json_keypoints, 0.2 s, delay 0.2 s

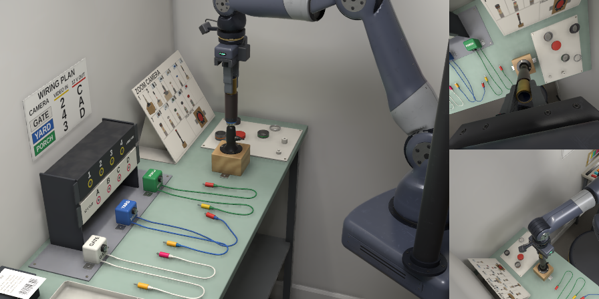R 563 180 236, 0 0 -100, 52 -85 0, 27. Camera -671 1115 912, 70 -52 -49, -60 -80 0
{"arm": {"points": [563.5, 179.9, 355.6, 551.3, 199.5, 235.6, 575.6, 159.7, 235.7]}}

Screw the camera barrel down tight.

{"arm": {"points": [564.0, 180.2, 355.8, 553.3, 197.9, 235.8, 574.2, 161.6, 235.9]}}
